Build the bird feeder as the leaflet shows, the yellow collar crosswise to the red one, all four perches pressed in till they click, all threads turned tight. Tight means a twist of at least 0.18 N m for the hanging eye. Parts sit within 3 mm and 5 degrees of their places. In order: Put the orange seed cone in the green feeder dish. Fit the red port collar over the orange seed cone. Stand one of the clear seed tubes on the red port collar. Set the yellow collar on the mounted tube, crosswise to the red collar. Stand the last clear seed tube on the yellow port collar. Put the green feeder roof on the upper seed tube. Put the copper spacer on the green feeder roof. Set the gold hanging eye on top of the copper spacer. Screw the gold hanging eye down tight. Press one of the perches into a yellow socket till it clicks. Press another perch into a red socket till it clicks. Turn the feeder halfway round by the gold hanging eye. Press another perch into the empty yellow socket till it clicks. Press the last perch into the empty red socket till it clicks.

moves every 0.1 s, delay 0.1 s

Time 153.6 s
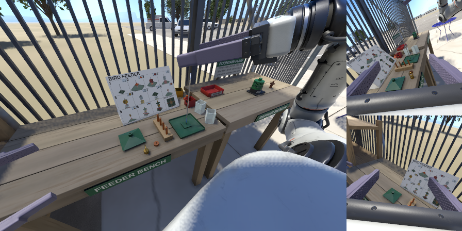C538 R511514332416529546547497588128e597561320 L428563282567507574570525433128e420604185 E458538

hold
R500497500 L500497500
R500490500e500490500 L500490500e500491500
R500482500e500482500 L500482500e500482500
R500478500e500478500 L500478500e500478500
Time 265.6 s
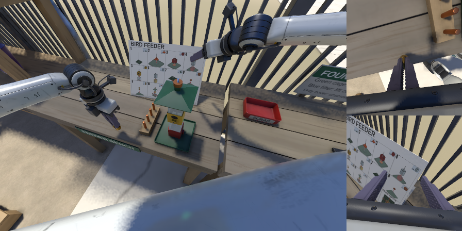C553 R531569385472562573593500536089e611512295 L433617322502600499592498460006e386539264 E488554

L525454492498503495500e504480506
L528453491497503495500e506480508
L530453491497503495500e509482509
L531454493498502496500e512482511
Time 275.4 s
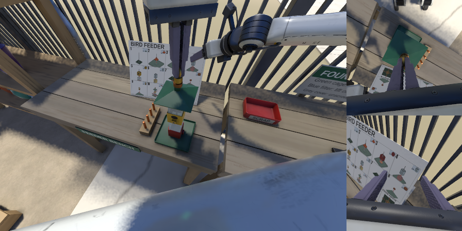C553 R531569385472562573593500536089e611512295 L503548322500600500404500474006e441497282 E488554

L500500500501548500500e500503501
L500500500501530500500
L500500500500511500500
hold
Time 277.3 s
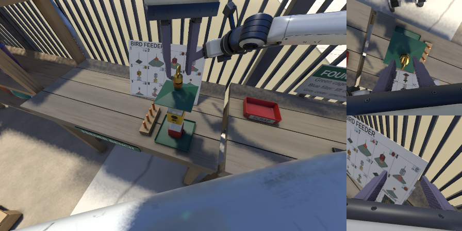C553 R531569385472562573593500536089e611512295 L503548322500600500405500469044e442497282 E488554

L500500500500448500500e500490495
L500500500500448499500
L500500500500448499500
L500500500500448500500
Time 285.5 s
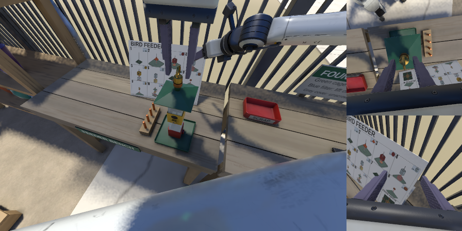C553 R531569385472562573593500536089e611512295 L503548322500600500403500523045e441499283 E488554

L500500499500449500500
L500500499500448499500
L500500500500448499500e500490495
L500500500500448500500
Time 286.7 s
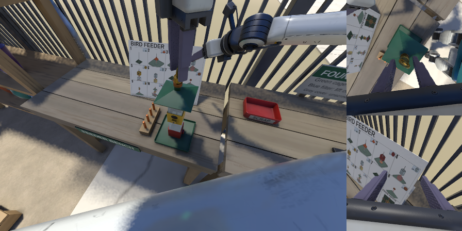C553 R531569385472562573593500536089e611512295 L503548322500600500550500413045e443489277 E488554

L500500500500449499460
L500499500500460499460
L500500500500480500500
L500500500500507501464
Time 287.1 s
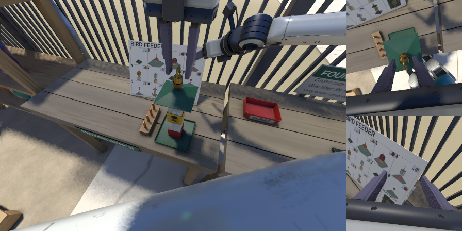C553 R531569385472562573593500536089e611512295 L503548322501600500594499467036e444486275 E488554

L500500500500533500500
L500500500500547500500
L500500500500551500500e497507504
L500500500500552500500
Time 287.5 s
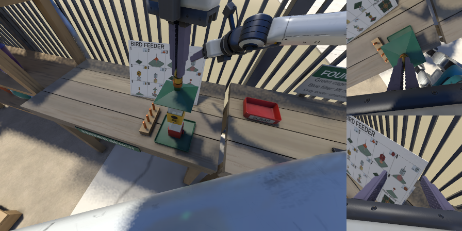C553 R531569385472562573593500536089e611512295 L503548322500600500576500435006e443488277 E488554

L500500500500552500500
L499500500500552500500
L499500500500552500500
L499500500500552500500
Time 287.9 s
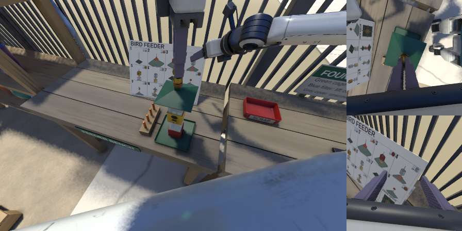C553 R531569385472562573593500536089e611512295 L503548322500600500517500401006e442492279 E488554

L500500500500552500500
L500500501500552500500e499506503
L500500501500552500500
L500500501501552500500
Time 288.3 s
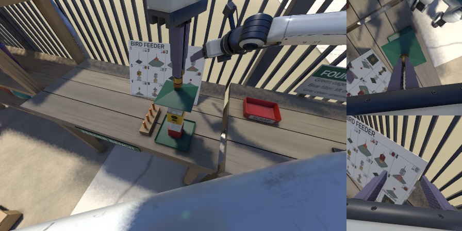C553 R531569385472562573593500536089e611512295 L503548322500600500435500424006e441495281 E488554

L500500501501552500500
L500500501501552500500
L500500501501552500500
L500500501501540500538
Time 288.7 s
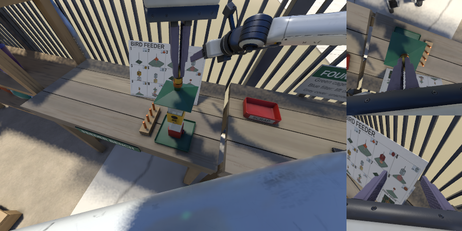C553 R531569385471562573593500536089e611512295 L503548322500600500400500493006e441499283 E488554

L500500501501519500500
L500500501501505500500
hold
hold
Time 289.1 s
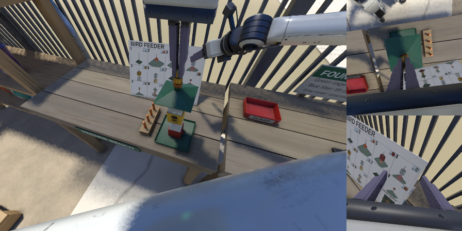C553 R531569385472562573593500536089e611512295 L503548322500600500404500529016e441500283 E488554

hold
hold
hold
L500500500500488500500
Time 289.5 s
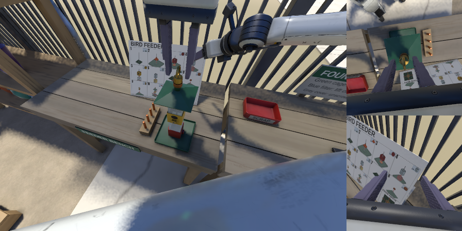C553 R531569385472562573593500536089e611512295 L503548322500600501404500529044e441500283 E488554

L500500500500468500500
L500500500500453500500e501491496
L500500500499449499500
L500500500500448499500
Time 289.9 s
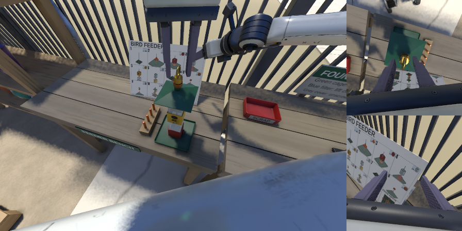C553 R531569385472562573593500536089e611512295 L503548322500600501402500478044e441498282 E488554

L500500500500448500500
L500500500500448500500
L500500500500448500500
L500500500500448499500e501490495
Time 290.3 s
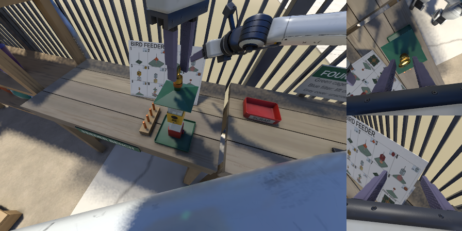C553 R531569385472562573593500536089e611512295 L503549322500600500446500416044e441495281 E488554

L500500499500448499500
L500500499500448500500
L500500500500448500500
L501499501500448500500
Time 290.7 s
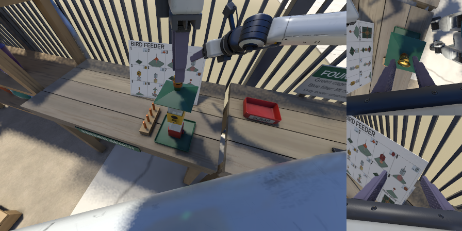C553 R531569385472562573593500536089e611512295 L503549322500600500512500401044e442492279 E488554

L500500500500448499500
L500500500500449499460e502489493
L500500500500449500460
L500500500500460500460
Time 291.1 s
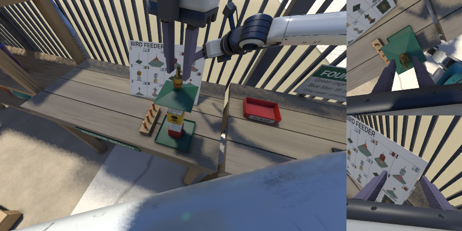C553 R531569385472562573593500536089e611512295 L503548322500600500584500446043e443488276 E488554

L500500500500480500467
L500499500500507500500
L500499500500532500500
L500499500500547500500
